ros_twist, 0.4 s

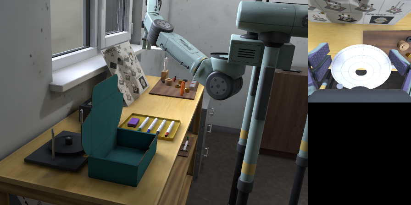R 642 -467 269, 0 1 -100, 2 -100 -1, 114. Base. Camera 232 1165 521, 20 -93 -32, -97 -24 7

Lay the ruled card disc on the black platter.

twist: {linear: {x: 0.000, y: 0.000, z: 0.000}, angular: {x: 0.00, y: 0.00, z: 0.00}}
gripper: {position: 0.110}
cmd_vel: {linear: {x: -0.002, y: 0.179}, angular: {z: -0.001}}
